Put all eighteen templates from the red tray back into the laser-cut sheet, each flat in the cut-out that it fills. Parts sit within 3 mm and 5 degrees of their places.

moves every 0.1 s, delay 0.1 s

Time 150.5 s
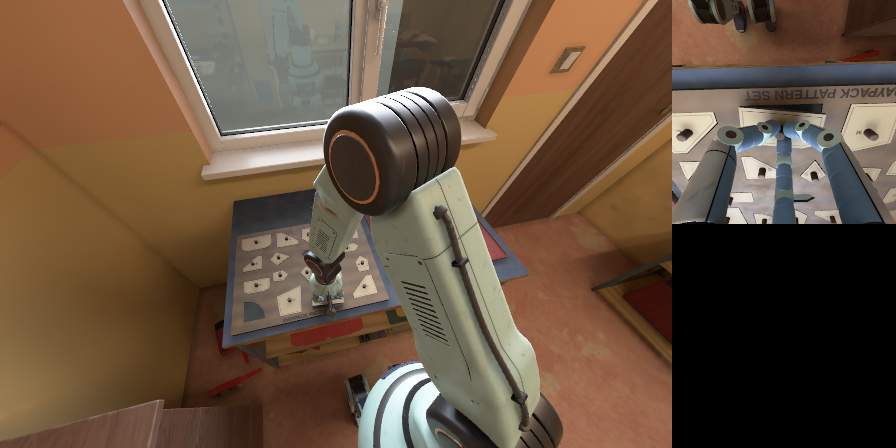C552 R493681316499600500405499532006t500486646i507504646m490506646e513536297 E487552

hold
R500500500500497499500
R499501499500495497500
R498501499500494497500
R498501499500494497500
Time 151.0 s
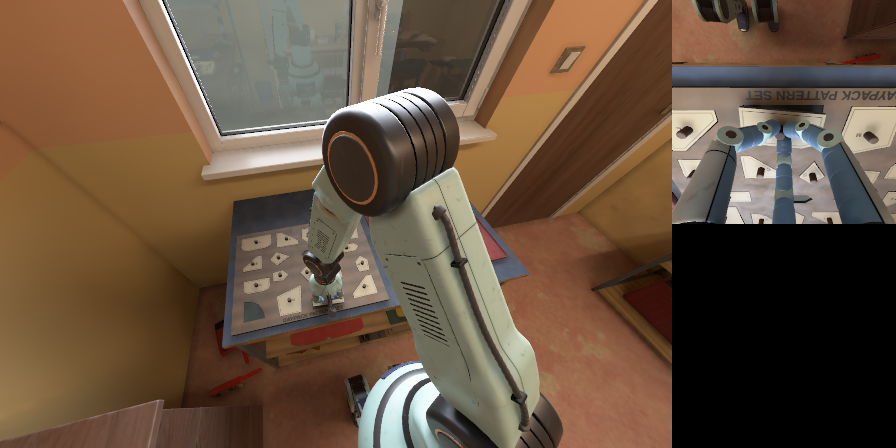C552 R493681316500600500404500529006t500486646i507504645m490506646e512536297 E487552

Rt499512494i498497499m508489494
R499501500500498499500
hold
hold
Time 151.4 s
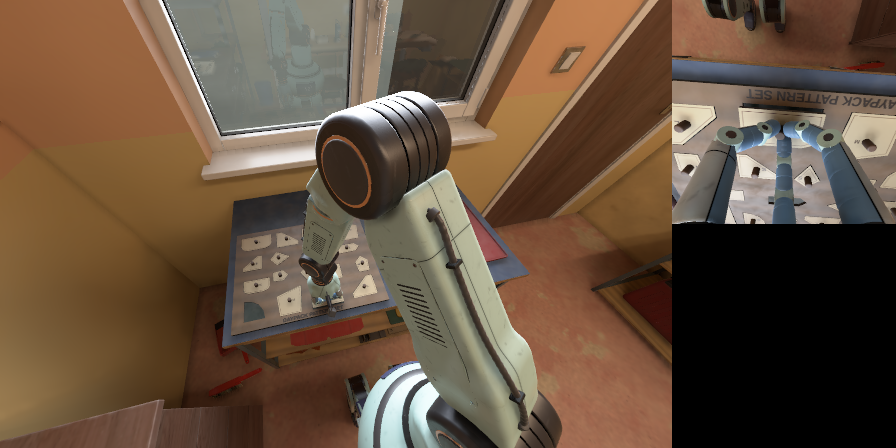C552 R493682316504600500403504523006t500487646i507504646m489506646e511536297 E487552

hold
R500501499
R500503499
R500505500
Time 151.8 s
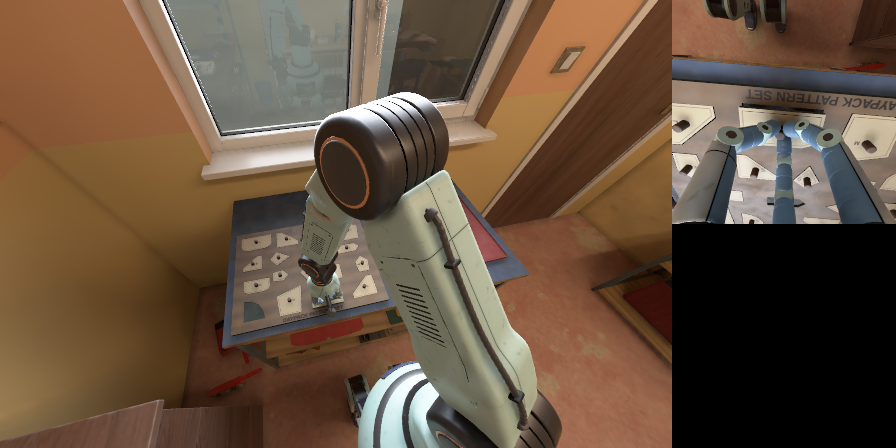C552 R493682315504600500403504522006t500487646i507503646m489506646e511537297 E487552

R500505500
R500505500
R500505500
R500504500
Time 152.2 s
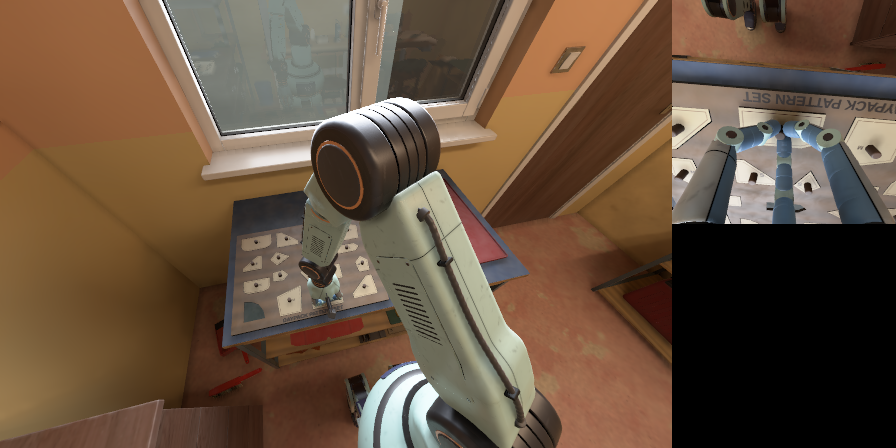C552 R493684315504600500403504522006t500487646i507503646m489506646e510538298 E487552

hold
Rt499513493i497498498m509488493
Rt499512493
Rt499512494
R500501500t500506497i499499499m504494497
Rt500500501i500500501m500499500
Rt500498500i502501500m498501500
Rt500496500i504502500m496502500
R500498500t500493499i511506500m493503500
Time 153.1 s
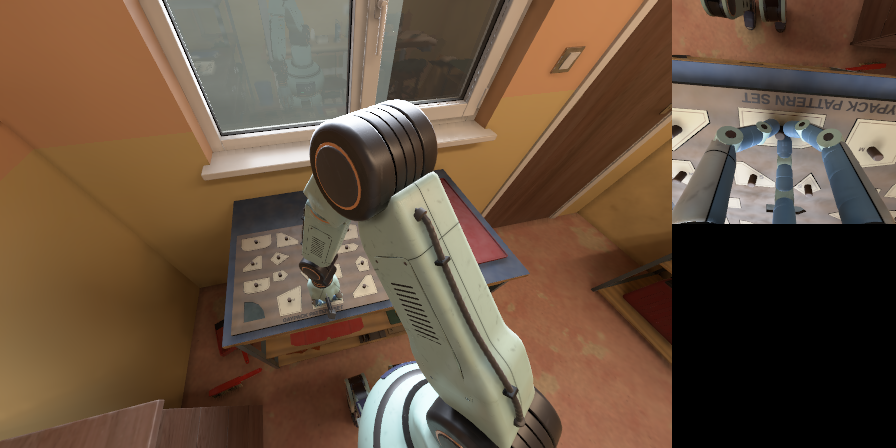C552 R493685315504600500403504522008t500485647i508504646m489507646e509539298 E487552

R500492500t500492500i512508501m492504501
R503487501t500496501i508505501m495502501
R508484503t500500501
R517484507500501500500
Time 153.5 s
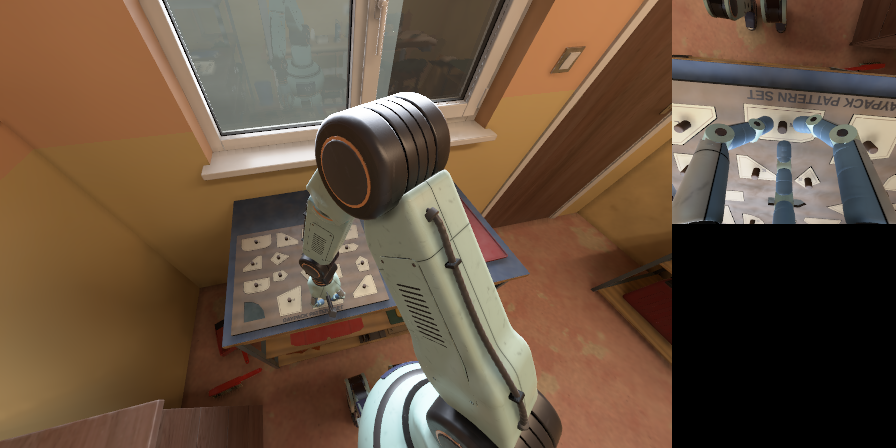C552 R494681316504600500403504523027t500478647i519510646m481511647e511537297 E487552

R529487511500502500500i499500500m501500500
R542491516500502500500
R552495520500502500500
R559497522500503500500
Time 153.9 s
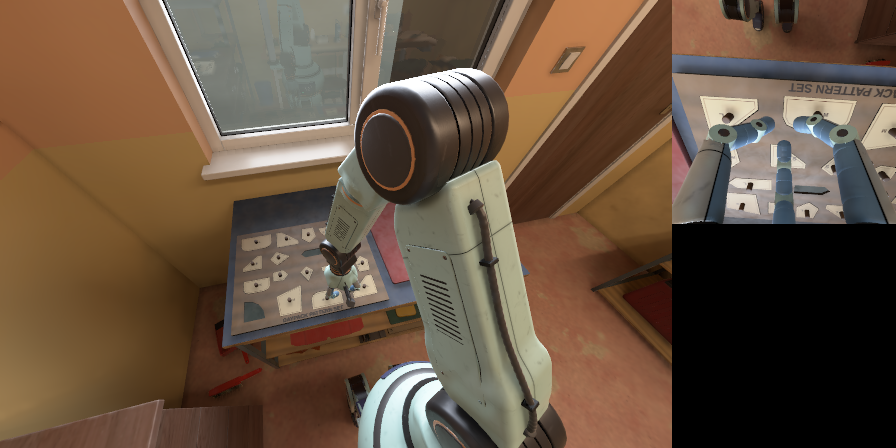C552 R508676321503600500403503525026t500479647i518510646m482511647e521531297 E487552

R560499522
R561500523501502500500
R560500523501503500500
R561500523500503499500
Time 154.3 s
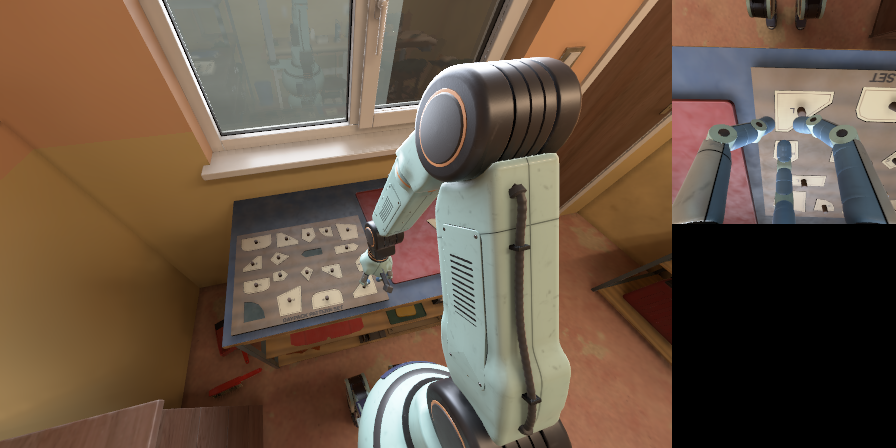C552 R534676330502600500404502528025t500479647i518510646m482511647e536531301 E487552

R561500523500502499500
R560500523500502500500
R560500523500503500500
R561501523501503499500
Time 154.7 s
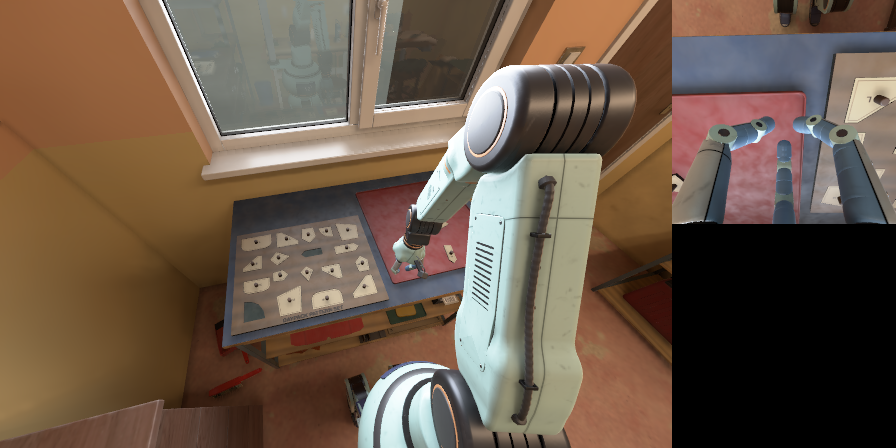C552 R560676340501600500405501532025t500479647i518510646m482511647e552532305 E487552

R561501523501503499500
R560500523500503499500
R559500523500502500500
R555501521500502500500
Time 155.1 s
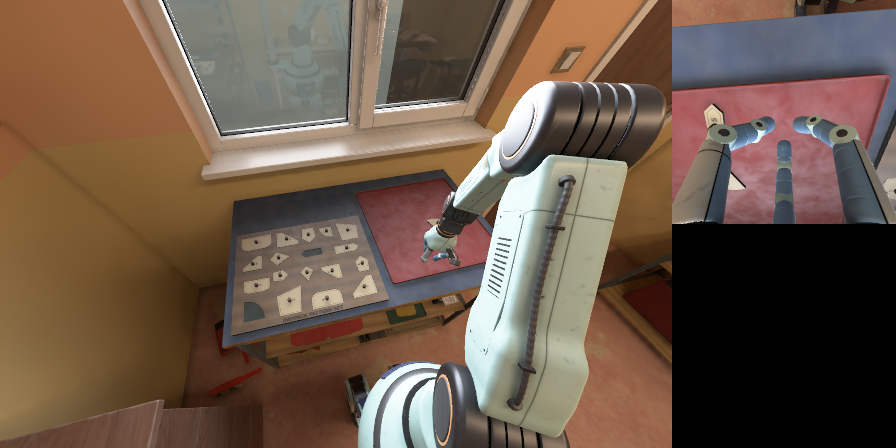C552 R587676350500600500407500536025t500479647i518510646m482511647e566537309 E487552

R550503518500502499500
R540504515500502499500
R530505512
R519505507501501500500
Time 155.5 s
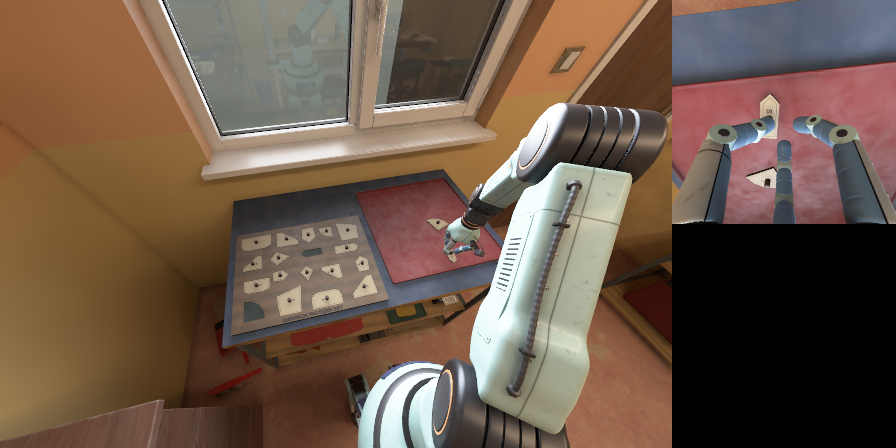C552 R607677357500600499408500539025t500479647i518510646m482511647e578545312 E487552

R510504503
R504503502
R501501501
hold
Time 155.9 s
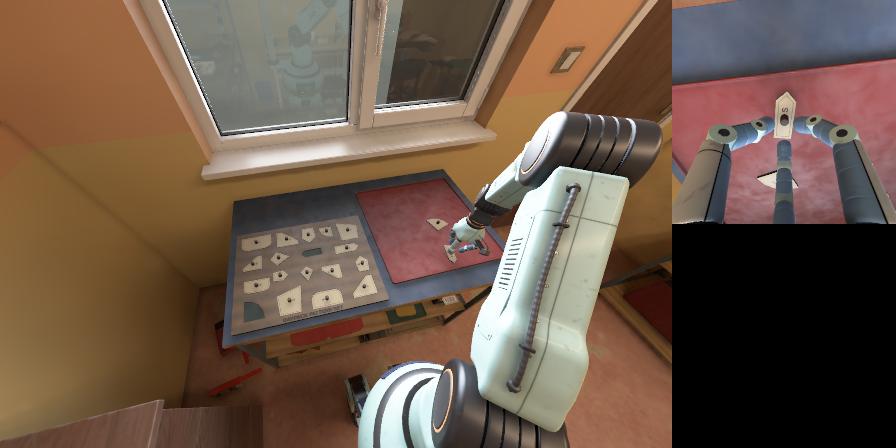C552 R611679359500600500408500539025t500479647i518510646m482511647e581548313 E487552

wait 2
R499504500
R499509500t500506500i496498500m504497500
R499513500
R500513500t500506500i496498500m504497500
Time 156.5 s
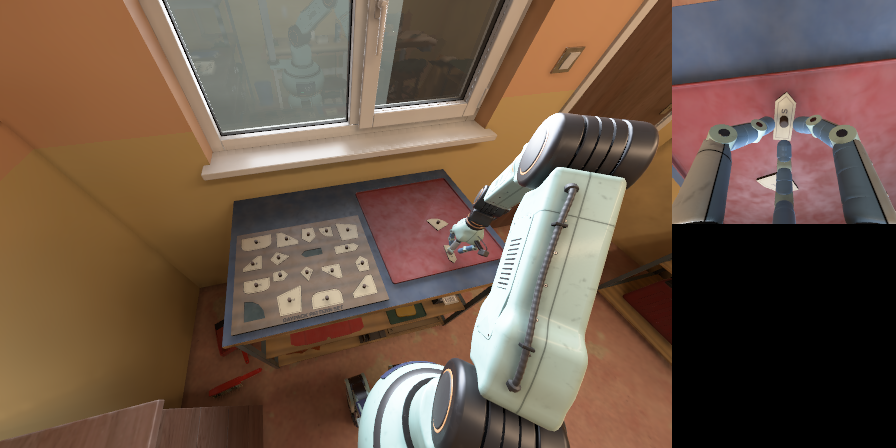C552 R611680359500600500408500539024t500480647i517510646m483510647e582549314 E487552

R500511500t500506500i496497500m505497500
R500507500t500506500i496497500m505497500
R500503500t500506500i496497500m505497500
Rt500501500i498499500m501500500
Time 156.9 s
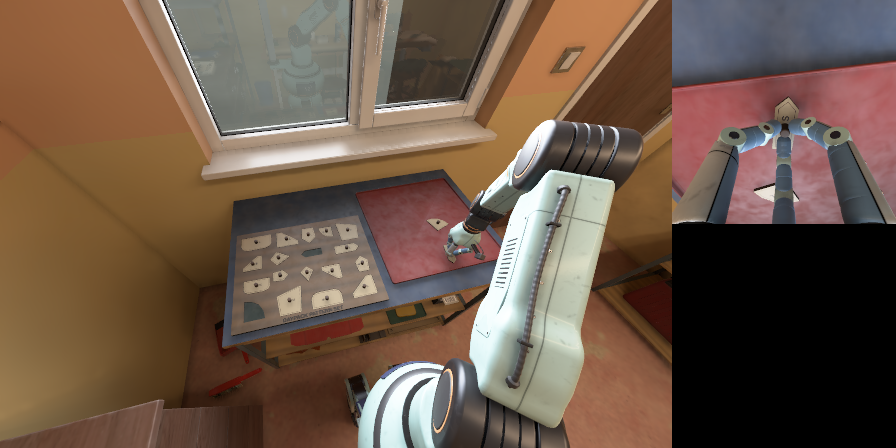C552 R611685359500600500408500539010t500488647i513507647m488507647e583552315 E487552

Rt500505497i493497496m507496496
R500501500t500510494i487493492m513493492
Rt500514492i483491489m518490488
Ri484491490
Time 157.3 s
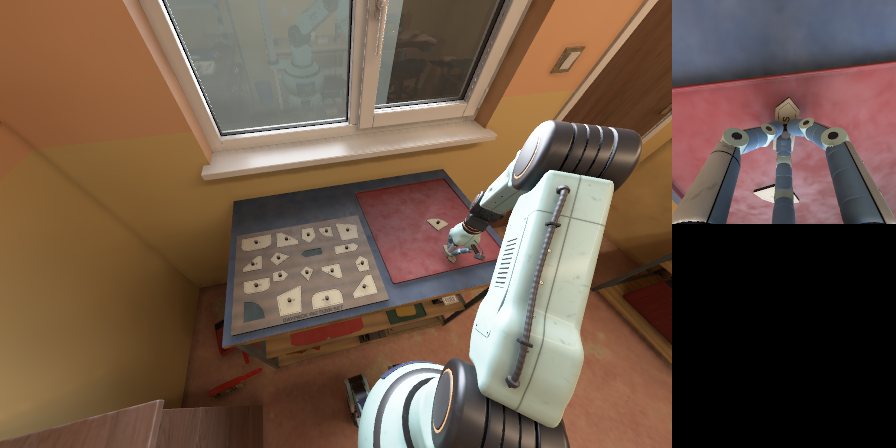C552 R611685359500600500408500539007t500490647i511506646m489506647e583552315 E487552

R500498501t500512493
R500494500m516491490
R497489500500501500500
R492484500500503500500
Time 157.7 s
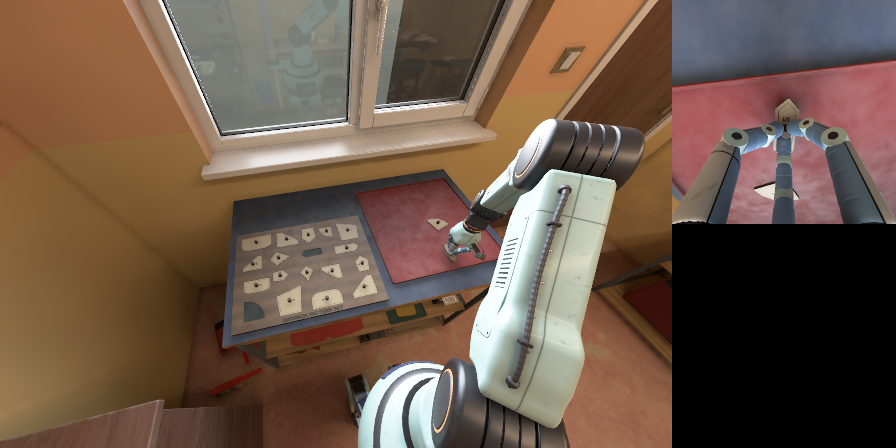C552 R611684359500600500408500539006t500491646i511506646m490506646e582551315 E487552

R481483500500506500500
R467485500500509500500
R453487500500513500500
R441491500499517500500
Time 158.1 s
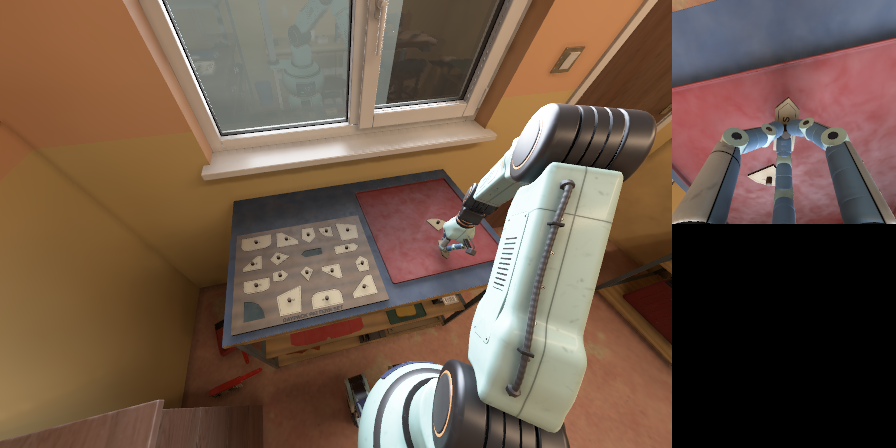C552 R600677359500600501413500550006t500491646i511506646m490506646e576545313 E487552

R436495500499519501500
R434498500500520501500
R434500500500520501500
R434500501500520501500
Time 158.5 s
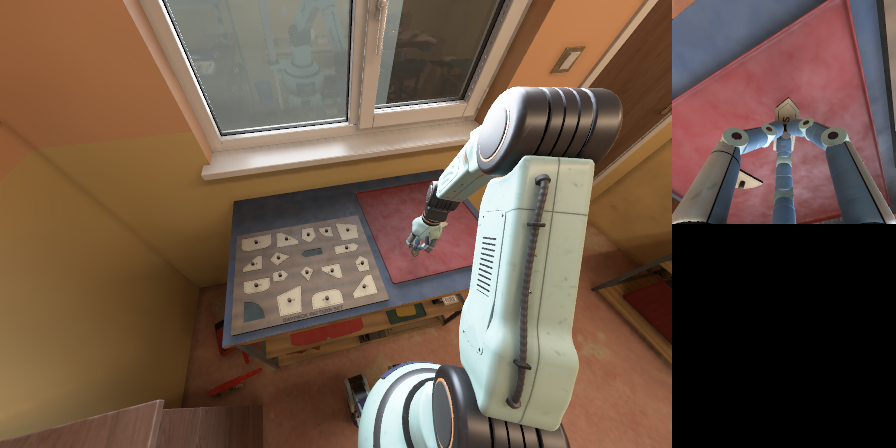C552 R571675359501600500431501572006t500491646i511506646m490506646e561540312 E487552

R433500501500520501500
R433500500500520501500
R433500500500520501500
R433500500500521502500
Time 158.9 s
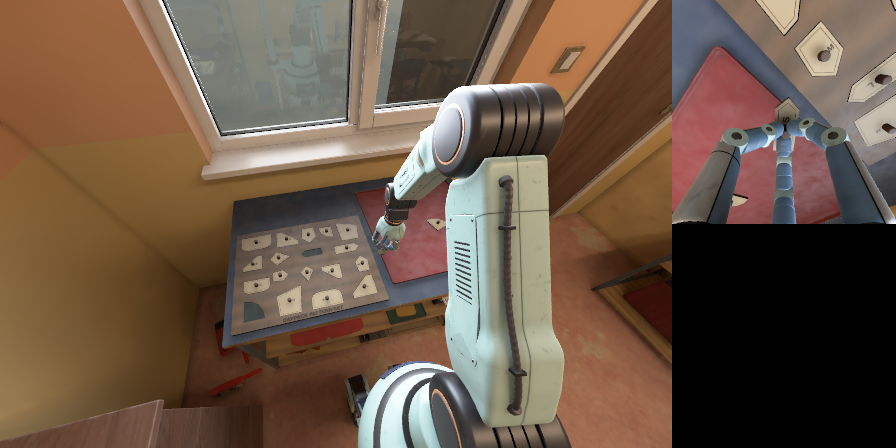C552 R542675359501600500455501590006t500491646i511506646m490506646e546539312 E487552

R433500500500521502500
R432500500500520501500
R434501501500520501500
R434502501500520501500
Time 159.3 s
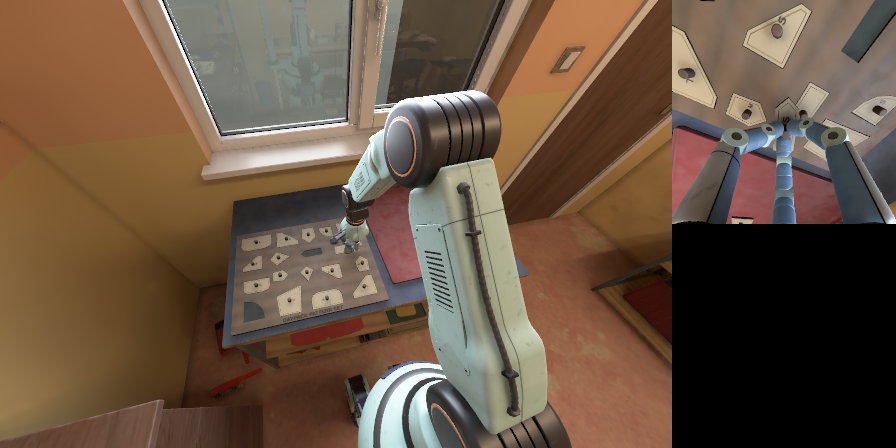C552 R513675360501600500484500599006t500491646i511506646m490506646e531541311 E487552

R437504500500519501500
R444507500500517501500
R455510501500514501500
R467512501500510501500t500511494i483492490m517492490
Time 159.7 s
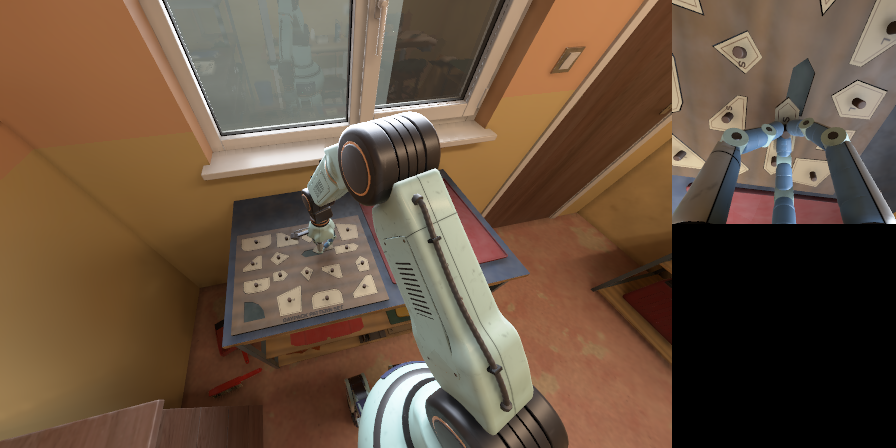C552 R486677360501600500512500599006t500491646i511506646m490506646e517547311 E487552

R480511500500506501500
R489509500500504501500
R495505500
hold
